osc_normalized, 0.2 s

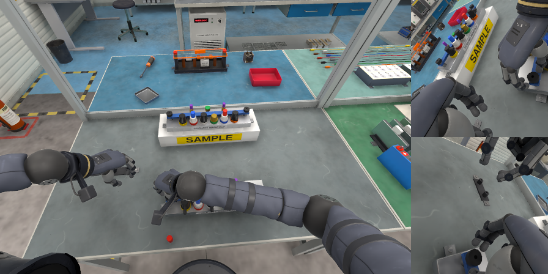R 357 167 69, 0 0 -100, 52 86 0, 31, tips 11 24 123, 25 70 125, 7 70 125, -10 41 60, -22 40 54. L 361 299 152, 0 0 -100, -86 51 0, 25, tips 15 -27 125, 23 -67 125, 6 -67 125, -10 -40 66, -21 -39 59. Base. Camera 126 10 694, 62 8 -78, 14 -99 0

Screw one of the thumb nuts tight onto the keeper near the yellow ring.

[-0.002, 0.002, 0.000, 0.001, 0.000, 0.053, 0.38, 0.006, -0.002, 0.002, 0.001, -0.009, 0.000, 0.000, 0.000, 0.000, 0.000, -0.003, 0.012, 0.003, -0.003, 0.010, 0.000, 0.000, 0.000, 0.000, 0.000, 0.000, 0.49, 0.000, 0.000, 0.000, 0.000, 0.000, 0.000, 0.000, 0.000, 0.000, 0.000, 0.000, 0.000, 0.000, 0.000, 0.000, 0.000, 0.000, 0.000]
